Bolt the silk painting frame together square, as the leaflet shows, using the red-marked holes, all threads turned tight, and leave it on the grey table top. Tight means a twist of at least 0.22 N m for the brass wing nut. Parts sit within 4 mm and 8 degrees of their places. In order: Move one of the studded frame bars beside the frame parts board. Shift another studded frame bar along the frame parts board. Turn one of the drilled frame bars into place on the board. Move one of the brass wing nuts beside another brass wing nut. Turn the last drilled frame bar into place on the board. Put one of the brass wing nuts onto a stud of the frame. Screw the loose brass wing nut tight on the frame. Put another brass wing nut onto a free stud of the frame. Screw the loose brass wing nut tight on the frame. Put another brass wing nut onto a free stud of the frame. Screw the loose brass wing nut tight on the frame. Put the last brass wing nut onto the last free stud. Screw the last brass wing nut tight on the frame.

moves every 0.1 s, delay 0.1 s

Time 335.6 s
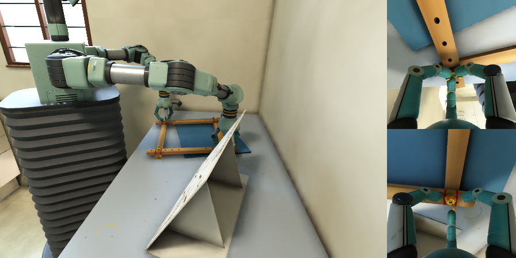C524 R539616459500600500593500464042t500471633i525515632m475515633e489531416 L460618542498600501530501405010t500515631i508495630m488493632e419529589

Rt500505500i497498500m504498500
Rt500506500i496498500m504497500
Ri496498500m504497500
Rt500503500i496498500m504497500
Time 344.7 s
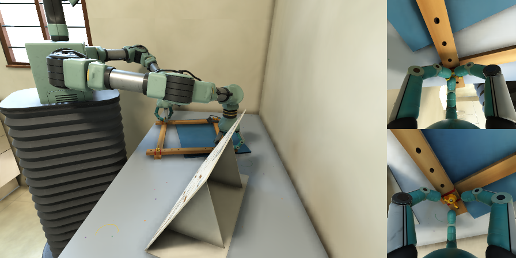C524 R539616459500600500583500556043t500470633i525514633m475515633e488539413 L460618542498600501530502404010t500515631i508495630m488493632e419529589

R498499503500445500500
R497498502500441499500
R497498501500440499500
R496498500500440500500
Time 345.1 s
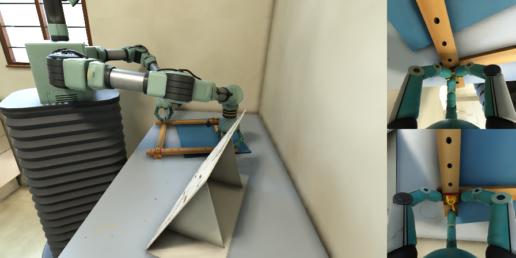C524 R539616460500600500540500592042t500471633i525514633m475515633e488538413 L460618542498600501530502404010t500515631i508495630m488493632e419529589

R496498500499440500500
R496498500499450500500
R497498500500468499500
R498498500
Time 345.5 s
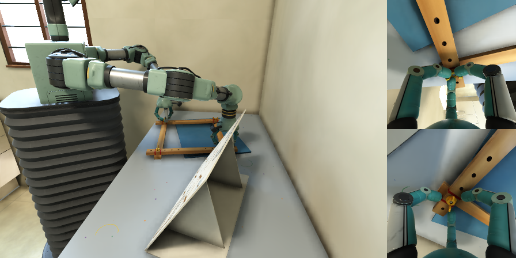C524 R538616460501600500470500595042t500471633i525514633m475515633e488536413 L460618542498600501530502404010t500515631i508495630m488493632e419529589

hold
R498498500500499500500
hold
Rt500505500i496498500m503498500
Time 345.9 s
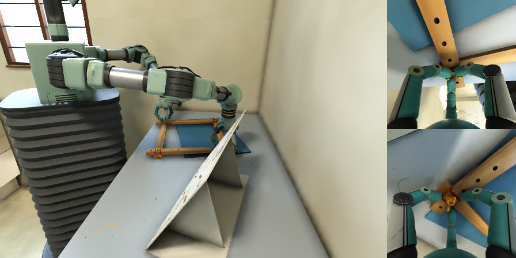C524 R538616460501600500463500593042t500471633i525514633m475515633e488536412 L460618542498600501530502404010t500515631i508495630m488493632e419529589

Rt500506500i495497500m504497500
hold
Rt500503500i495497500m504498500
Rt500503500i495497500m504498500
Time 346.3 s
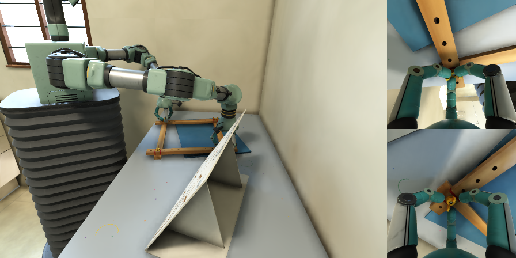C524 R538616460501600500463500593031t500477633i520512633m479512633e488536412 L460618542498600501530502404010t500515631i508495630m488493632e419529589

Ri495497500m504498500
Rt500503500i495497500m504498500
Rt500504500i495497500m504498500
Rt500504500i495497500m504498500
